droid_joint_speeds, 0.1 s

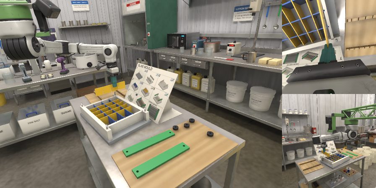R joints -65 82 96 103 -81 -86 -41, 755 88 166, 0 0 -100, -3 100 0, 2. Torso joints 526. Base. Camera 385 -888 526, 46 79 -39, 85 -53 -7

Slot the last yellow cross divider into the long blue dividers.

[0.42, -0.04, 0.01, 0.25, 0.04, -0.07, -0.75, 1.00, 0.002, 0.000, 0.000, 0.00]
